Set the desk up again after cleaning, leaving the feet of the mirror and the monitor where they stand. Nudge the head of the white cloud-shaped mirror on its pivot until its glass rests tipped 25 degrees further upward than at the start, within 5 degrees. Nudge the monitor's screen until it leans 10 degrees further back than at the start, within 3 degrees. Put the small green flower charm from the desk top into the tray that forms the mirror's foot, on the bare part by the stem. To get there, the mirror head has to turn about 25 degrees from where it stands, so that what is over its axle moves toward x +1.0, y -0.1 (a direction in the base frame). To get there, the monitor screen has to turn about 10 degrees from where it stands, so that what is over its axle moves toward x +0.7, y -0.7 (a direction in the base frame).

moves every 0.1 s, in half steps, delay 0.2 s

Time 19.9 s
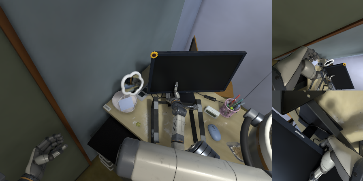C554 R575721420493478597505597522063t516462604i520535605m505544600r489542601l478544601e560706303 L440660307576501565560462430047t515484624i521423625m504422625r488422622l473419610e435647193

R494494491
R494496493
hold
hold
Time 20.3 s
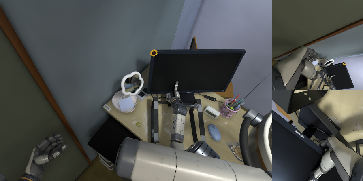C554 R575720420494483598506598518063t516462604i520535605m505544600r489542601l478544600e558706303 L440660307576501565560462430047t515484624i521423625m504422625r488422622l473419610e435647193

Rt499502502i499495494m499495493l502496497
R494496493488496501500t500501500i500498498m500498498r500499500l501499499
R494494493490496501500t501500500i500501500m500501500r500501500l500501500
R492494494490496502500t500499500i500503501m500502501r500503501l500501500
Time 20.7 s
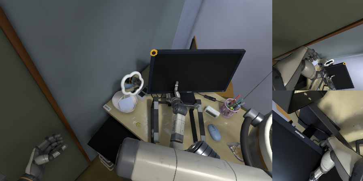C554 R575720419494482598506598518063t516462604i520536605m505544600r489542601l478545601e558706303 L440660307576501565560462430047t515484624i521423625m504422625r488422622l473419610e435647193

R494494493492496502500t499500500i501506503m500505503r500505502l500504501
R495494495t499500501i503537519m503538520r498531517l501527508
R495494497494498501500t498501501i502565514m502571512r499555515l502557497
R498496499i501583489m499571498r499570499l498570473
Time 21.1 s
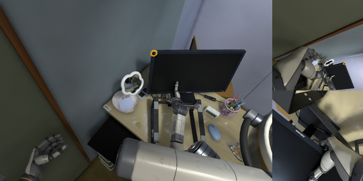C554 R575719419493482598505598518076t517462605i522549615m505557610r489553609l478557606e559706302 L440660307576501565560462430047t515484624i521423625m504422625r488422622l473419610e435647193

R498494499490498501500t497502501i498551485m498542489r500549490l494547473
R498490492485500498500i498525486m498517492r499528488l497517486
R498484486477500498500t498502502m499506497r499513493l499504495
R499480482473500499500
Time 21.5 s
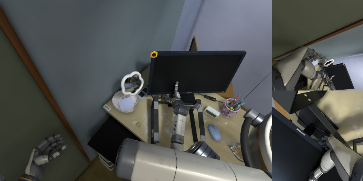C554 R574718417492487599505599514096t515463605i522627609m505627610r488624609l470624585e558706302 L440660307576501565560462430047t515484624i521423625m504422625r488422622l473419610e435647193

R501476479473500501500m499502498r500503498
R502474475473500501500m499503498e504496516
R501468471477500500500e508496515
R500464467479500499500t501499500m499505497
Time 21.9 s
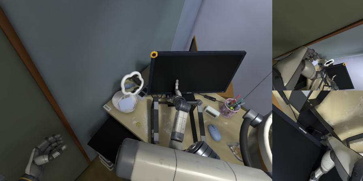C554 R574714414492502600505600498096t514464607i521629607m504627610r487630605l470623585e557705306 L440660307576501565560462430047t515484624i521423625m504422625r488422622l473419610e435647193

R498460468486498493500
R499456471492496484500t501499499m500501500
R497454472500492475500m500499501
R495454470505488470500
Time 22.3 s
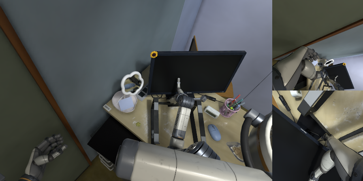C554 R574707407492515599509599486096t515464607i521629607m503632607r488631605l470623585e558705307 L440660307576501565560462430047t515484624i521423625m504422625r488422622l473419610e435647193

R492454469508488465500e523506476
R495454470508488465500
R496460474507490471500
R495470481507492478500
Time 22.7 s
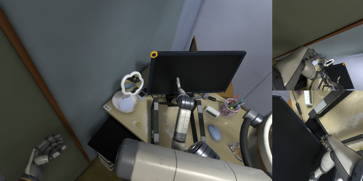C554 R573697401487514598533594491096t515464606i521629607m504631608r488631605l470624585e562706303 L440660307576501565560462430047t515484624i521423625m504422625r488422622l473419610e435647193

R498484490503496487500
hold
hold
hold
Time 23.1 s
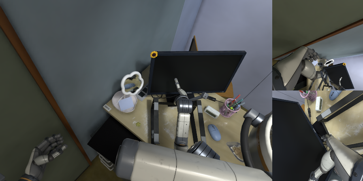C554 R572691397485513598546588495096t515464606i521629607m503631608r488631605l470624585e564706301 L440660307576501565560462430047t515484624i521423625m504422625r488422622l473419610e435647193

R500500500t500501501i500499501m500498500
Rt500505505i498494506m500481506r500491505l499500500
Rt502512511i496486512m500442501r499458510l501482515
Rt502518514i495480514m502424478r501421488l505440516
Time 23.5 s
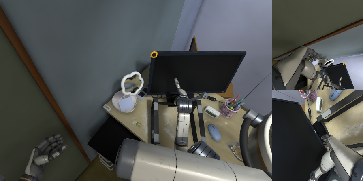C554 R572691397485513598546589495096t515464607i521629608m504629609r488630605l470624585e564706301 L440660307576501565560462430047t515484624i521423625m504422625r488422622l473419610e435647193

Rt501518511i496482510m503440462r502426464l509421487
Rt501512506r502458457l507441457
Rt498506503m501493486r501488471l503478463
Rt498503501m500498494r501498491l500498481
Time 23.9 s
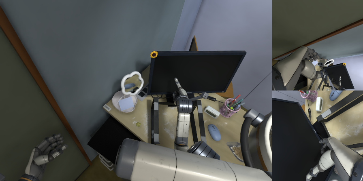C554 R572691397485513598546589495079t517484622i516608623m506547584r489545586l477547591e564706301 L440660307576501565560462430047t515484624i521423625m504422625r488422622l473419610e435647193

Rr501500498l500500494
R498500499500496498500t500510502i500485502r500500498l501500496
R490498494497488488500t500513501i500482502r500500497
R485498491495482479500t500513501i500485501
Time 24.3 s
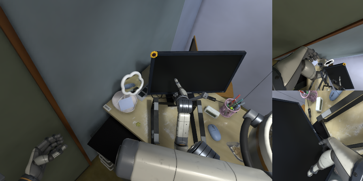C554 R572691397484513598546589496071t515489623i515605624m506544574r490540569l478539561e564706301 L440660307576501565560462430047t515484624i521423625m504422625r488422622l473419610e435647193

R481496490492478475500t500511500i500488500
R481496488492474475500t500511500i500489500e537496501
R481496488492474475500t500511500i500495500e540494502
R481498488492476475500t500501500i500499500
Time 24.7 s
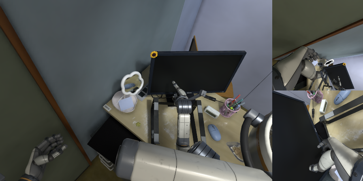C554 R568691395473521594560580499043t516505625i515583626m506543574r490540566l479539560e570706301 L440660307576501565560462430047t515484624i521423625m504422625r488422622l473419610e435647193

R479496489492476475500t500512499i501485498m500500499r500500498l500501499
R479496489493474473500t500502500i500498500m500500501r500500499l500501500
R479496491491474473500t500503500m500500501r500500501
R479496491492476475500r500500501l500500501
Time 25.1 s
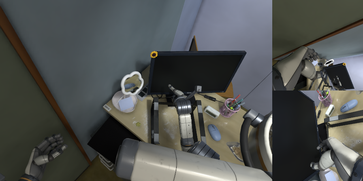C554 R563690392460534585575566509026t515517624i516572625m506543574r490540565l479539559e577705302 L440660307576501565560462430047t515484624i521423625m504422625r488422622l473419610e435647193

R479494491492476475500
R479496489492476475500
R479496489491474473500e530484521
R479496489493474473500e531482523
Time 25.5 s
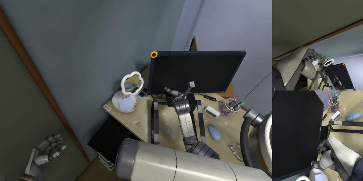C554 R559690390454546576583553518030t515516625i515578625m506543575r490540566l479539560e581702306 L440660307576501565560462430047t515484624i521423625m504422625r488422622l473419610e435647193

R479496491494476475500e523484525
R477496491492476475500e517484527
R477496491492476475500e516480529
R477496491492476475500
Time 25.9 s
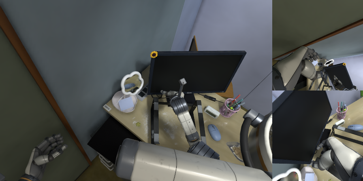C554 R553690386451561562587535534030t515516625i515578625m506543575r490540566l479539560e587699312 L440660307576501565560462430047t515484624i521423625m504422625r488422622l473419610e435647193

R477496489492476475500
R475494490492474475500
R475496492492474475500
R475496492492474475500e518466539
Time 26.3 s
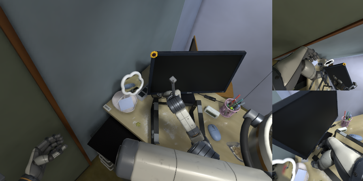C554 R549689384453572551586523546030t515516625i515578625m506543575r490540566l479539560e589694319 L440660307576501565560462430047t515484624i521423625m504422625r488422622l473419610e435647193

R475496490492474475500e544434553
R477496489492476475500e550416559
R477496489491476473500e535416557
R475496490492476475500e515426550
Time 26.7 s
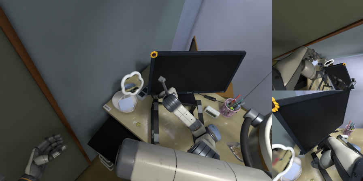C554 R543689381461585536577509563030t515516625i515578625m506543575r490540566l479539560e596682329 L440660307576501565560462430047t515484624i521423625m504422625r488422622l473419610e435647193

R475496490492476475500e503434545
R475498490492474475500e496440540
R475498490492474475500e489442538
R473498490492474475500e485442537
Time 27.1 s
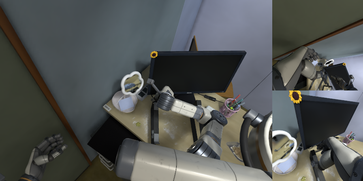C554 R538688378473593525565498576030t515516625i515578625m506543575r490540566l479539560e597667340 L440660307576501565560462430047t515484624i521423625m504422625r488422622l473419610e435647193

R473496490491474473500e478448535
R474498488491476473500e473454532
R474498488492476475500e472456528
R475498490492474475500e471458524
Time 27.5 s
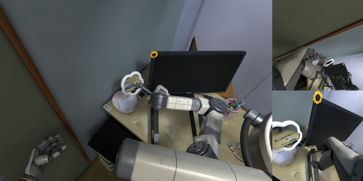C554 R533688376487598517551493586030t515516625i515578625m506543575r490540566l479539560e592656347 L440660307576501565560462430047t515484624i521423625m504422625r488422622l473419610e435647193

R472498488492474475500e467460523
R472498488492476475500e464464521
R473498490491476473500e462468520
R473498490491474473500e459472517
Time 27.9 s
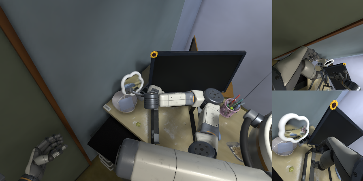C554 R528688373503599510533490594030t515516625i515578625m506543575r490540566l479539560e585647352 L440660307576501565560462430047t515484624i521423625m504422625r488422622l473419610e435647193

R472498488492474475500e460472514
R474498488492476475500e460476512
R477498489494478477500e459480510
R482500492496482483500e469486508
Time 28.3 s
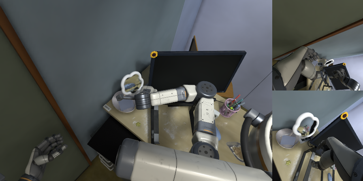C554 R523688370523597505510492599030t515516625i515578625m506543575r490540566l479539560e576642355 L440660307576501565560462430047t515484624i521423625m504422625r488422622l473419610e435647193

R490500494e484492500
R498500499500498498500
hold
hold
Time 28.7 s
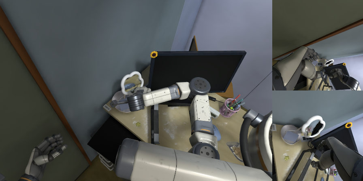C554 R520687369531595506502493600030t515516625i515578625m506543575r490540566l479539560e572640356 L440660307576501565560462430047t515484624i521423625m504422625r488422622l473419610e435647193

hold
R500506500e500508500 L500506500e500508500
R500518500e500518500 L500518500e500518500
R500528500e500528500 L500528500e500530500
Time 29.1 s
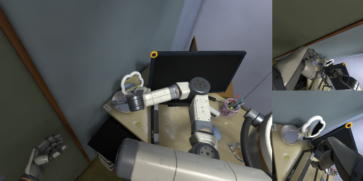C554 R520688369531595506502493600030t515516625i515578625m506543575r490540566l479539560e572640356 L440661307576501565560462430047t515484624i521423625m504422625r488422622l473419610e435647193

R500536500e500538500 L500538500e500538500
R500546500e500544500 L500546500e500544502
R500548500e500540500 L500546500e499540502
R500548500e500542500 L500548500e499540502
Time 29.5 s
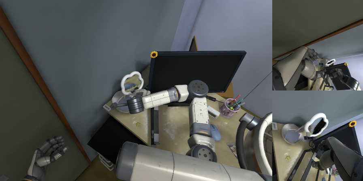C554 R520695369531595506502493600030t515516625i515578625m506543575r490540566l479539560e572648356 L440667307576501565560462430047t515484624i521423625m504422625r488422622l473419610e435655193

R500544500e500544500 L498544500500500500500e500544500
R500544500e500544500 L498544499e500544500
R500540500e500542500 L500542500e500542500
R500540500e500544500 L500542500e500544500
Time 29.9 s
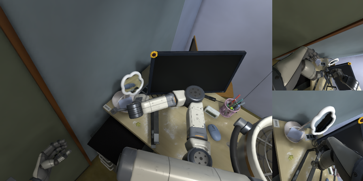C554 R520706369531595506502493600030t515516625i515578625m506543575r490540566l479539560e572657356 L440679307576501565560462430047t515484624i521423625m504422625r488422622l473419610e435664193

R500546500e500546500 L500546500e500546500
R500548500e500546500 L500546500e500544500
R500542500e500542500 L500542500e500542500
R500538500e500540500 L500540500e500542500
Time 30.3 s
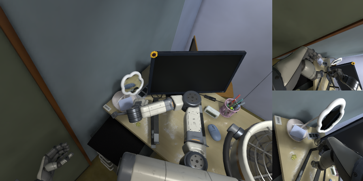C554 R520715369531595506502493600030t515516625i515578625m506543575r490540566l479539560e572667356 L440687307576501565560462430047t515484624i521423625m504422625r488422622l473419610e435674193

R500542500e500542500 L500542500e500544500
R500544500e500544500 L500542500e500544500
R500544500e500546500 L500544500e500544500
R500544500e500544500 L500544500e500544500
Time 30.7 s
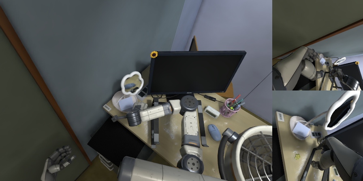C554 R520725369531595506502493600030t515516625i515578625m506543575r490540566l479539560e572676356 L440698307576501565560462430047t515484624i521423625m504422625r488422622l473419610e435683193

R500544500e500544500 L500544500e500544500
R500544500e500544500 L500546500e500544500
R500540500e500542500 L500540500e500542500
R500532500e500538500 L500532500e500538500
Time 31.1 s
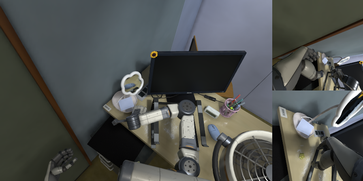C554 R520735369531595506502493600030t515516625i515578625m506543575r490540566l479539560e572686356 L440708307576501565560462430047t515484624i521423625m504422625r488422622l473419610e435693193

R500520500e500528500 L500520500e500530498
R500510500 L500510500
hold
hold
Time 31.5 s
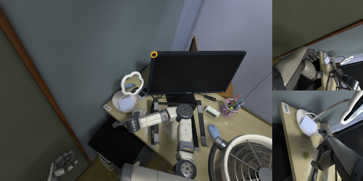C554 R520740369531595506502493600030t515516625i515578625m506543575r490540566l479539560e572692356 L440712307576501565560462430047t515484624i521423625m504422625r488422622l473419610e435699193

hold
L500502500
hold
R500512498498500500500
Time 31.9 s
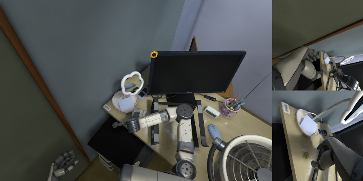C554 R520740369531595506502493600030t515516625i515578625m506543575r490540566l479539560e572692356 L440712307576501565560462430047t515484624i521423625m504422625r488422622l473419610e435699193

R498528499496500499500e498496500
R496538499496502499500e494492501
R496538499496502501500e490494501
R498534500e496500501
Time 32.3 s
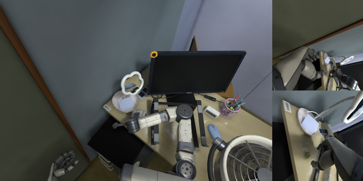C554 R520744369531595504502495600030t515516625i515578625m506543575r490540566l479539560e571691356 L440712307576501565560462430047t515484624i521423625m504422625r488422622l473419610e435699193

R498526500
R500524498
R500522500500500498500
R500514500
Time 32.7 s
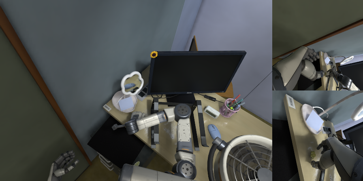C554 R519751368531595502503497600030t515516625i515578625m506543575r490540566l479539560e570692356 L440713307576501565560462430047t515484624i521423625m504422625r488422622l473419610e435699193

hold
hold
R504508501t503504500i500498500
R504504499t502506500i500495500
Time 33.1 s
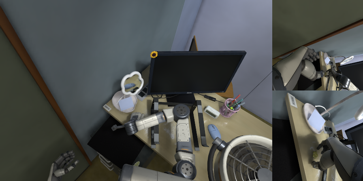C554 R519751369531595502503497600030t513516624i515578625m506543575r490540566l479539560e569692356 L440713307576501565560462430047t515484624i521423625m504422625r488422622l473419610e435699193

Ri500495500
R502504501i500495500
Rt502505500i500495500
Rt502505500i500495500
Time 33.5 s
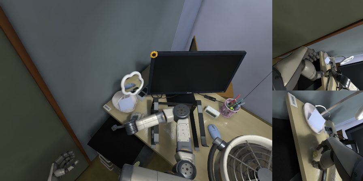C554 R519751368531595502503497600026t513518624i515573626m506543575r490540566l479539560e569692356 L440713307576501565560462430047t515484624i521423625m504422625r488422622l473419610e435699193

Ri500495500
Rt502506500i500495500
Rt502506500i500495500
Rt502507500i500494500
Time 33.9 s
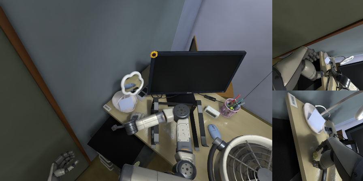C554 R519751368531595502503497600022t513519625i516568626m506543575r490540566l479539560e569692356 L440713307576501565560462430047t515484624i521423625m504422625r488422622l473419610e435699193

Rt502507500i500494500
Rt502506499i500496499m500500499l500500499
R502506501500500500500t503508498i501494497m500500497r500500497l500500497
Ri501495498l501500497
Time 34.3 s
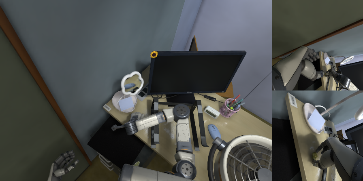C554 R519751368531595502503497600018t513520625i515564626m506543575r490540566l478539560e569692356 L440713307576501565560462430047t515484624i521423625m504422625r488422622l473419610e435699193

Rt503511498i501493498m500500497r500500497
Rm500500497r500500497l501501498
hold
Rt503511499m500500497r500501498l500500498
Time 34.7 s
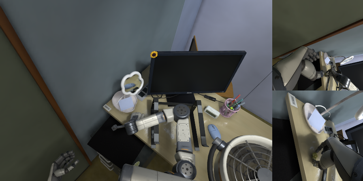C554 R519752368531595501503498600018t513520624i516562625m506544571r490540562l479540556e569692356 L440713307576501565560462430047t515484624i521423625m504422625r488422622l473419610e435699193

hold
Rm500500497r500501498l500500498
hold
hold
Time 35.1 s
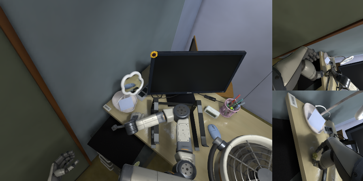C554 R519751368531595501503498600018t513521625i516563625m506544568r490541560l479540554e569692356 L440713307576501565560462430047t515484624i521423625m504422625r488422622l473419610e435699193

hold
hold
hold
hold
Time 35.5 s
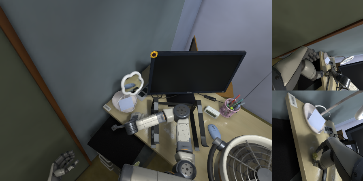C554 R519751368531595501503498600018t513521625i516563625m506544566r490541559l479540553e569692356 L440713307576501565560462430047t515484624i521423625m504422625r488422622l473419610e435699193

hold
hold
hold
hold
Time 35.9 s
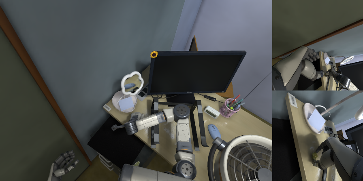C554 R519751368531595501503498600018t513521625i516563625m506544566r490541559l479540553e569692356 L440713307576501565560462430047t515484624i521423625m504422625r488422622l473419610e435699193

hold
hold
hold
hold
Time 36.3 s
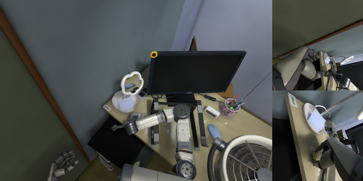C554 R519751368531595501503498600018t513521625i516563625m506544566r490541559l479540553e569692356 L440713307576501565560462430047t515484624i521423625m504422625r488422622l473419610e435699193

hold
hold
hold
hold
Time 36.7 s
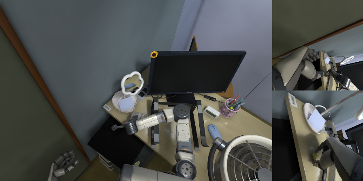C554 R519751368531595501503498600018t513521625i516563625m506544566r490541559l479540553e569692356 L440713307576501565560462430047t515484624i521423625m504422625r488422622l473419610e435699193

hold
hold
hold
hold
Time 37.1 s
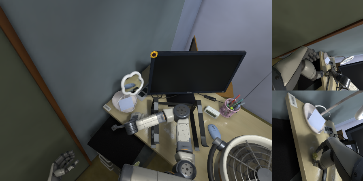C554 R519751368531595501503498600018t513521625i516563625m506544566r490541559l479540553e569692356 L440713307576501565560462430047t515484624i521423625m504422625r488422622l473419610e435699193

hold
hold
hold
hold
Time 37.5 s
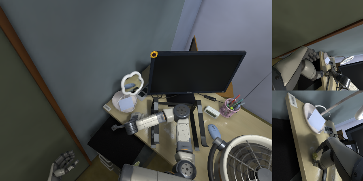C554 R519751368531595501503498600018t513521625i516563625m506544566r490541559l479540553e569692356 L440713307576501565560462430047t515484624i521423625m504422625r488422622l473419610e435699193

hold
hold
hold
hold
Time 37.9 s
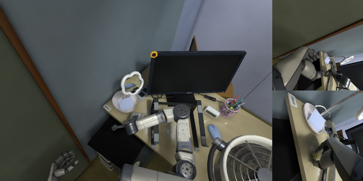C554 R519751368531595501503498600018t513521625i516563625m506544566r490541559l479540553e569692356 L440713307576501565560462430047t515484624i521423625m504422625r488422622l473419610e435699193

hold
hold
hold
hold
